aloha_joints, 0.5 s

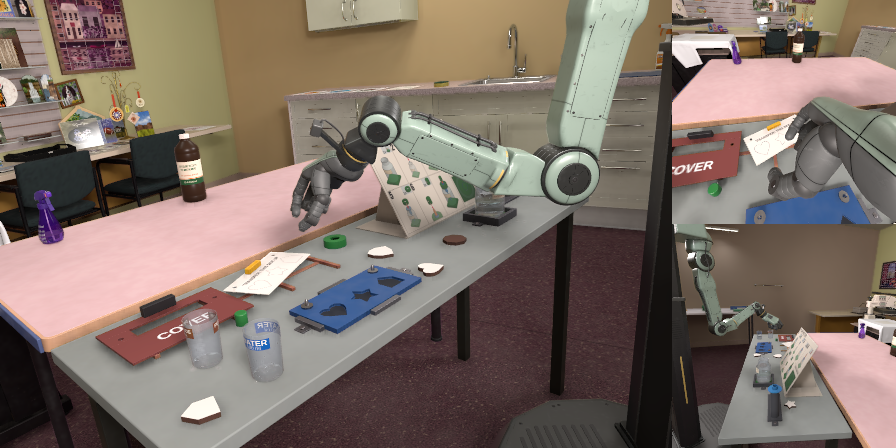R joints -4 4 113 -26 -79 79, 640 -28 157, 47 22 -85, 38 -92 -3, 32, tips 21 17 141, 23 85 130, 8 52 90, -13 49 80. Torso joints 617. Base. Camera 480 940 458, 9 -95 -31, -99 -6 -9
[-0.075, 0.078, 1.969, -0.448, -1.376, 1.384, 0.28, 0.021, 0.017, 0.141, 0.023, 0.085, 0.130, 0.008, 0.052, 0.090, -0.013, 0.049, 0.080, 0.617, 0.000, 0.000, 0.000]

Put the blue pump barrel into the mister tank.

[0.180, 0.010, 2.149, -0.331, -1.477, 1.126, 0.20, 0.022, 0.024, 0.130, 0.023, 0.080, 0.130, 0.008, 0.052, 0.089, -0.013, 0.049, 0.079, 0.617, 0.000, 0.000, 0.000]
